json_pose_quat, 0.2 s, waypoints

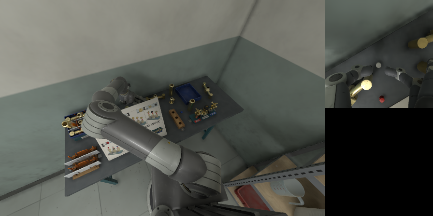R 656 320 48, 22 -9 -97, -26 -97 3, 29, tips 0 -27 158, 30 125 157, 0 25 160, -30 122 159. Camera 13 148 821, 59 -8 -80, -13 -99 0
{"arm": {"position": [0.656, 0.320, 0.048], "rotation": [0.031, 0.985, -0.128, 0.116], "gripper": 0.029, "thumb": [0.000, -0.027, 0.158], "index": [0.030, 0.125, 0.157], "middle": [0.000, 0.025, 0.160], "ring": [-0.030, 0.122, 0.159]}}

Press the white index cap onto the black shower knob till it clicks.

{"arm": {"position": [0.656, 0.319, 0.048], "gripper": 0.028, "index": [0.030, 0.126, 0.157], "middle": [0.000, 0.024, 0.160], "ring": [-0.030, 0.125, 0.157]}}
